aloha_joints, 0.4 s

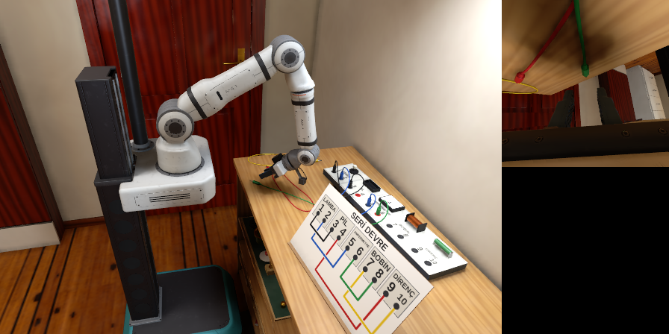R joints 2 55 114 34 59 9, 388 96 65, -58 51 -64, -67 -74 1, 32. Torso joints 574. Base. Camera 85 -1037 817, 18 83 -53, 98 -20 2
[0.039, 0.955, 1.992, 0.602, 1.032, 0.156, 0.29, 0.574, 0.000, 0.000, 0.000]

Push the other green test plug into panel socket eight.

[0.026, 1.003, 2.021, 0.671, 0.958, 0.095, 0.29, 0.574, 0.000, 0.000, 0.000]
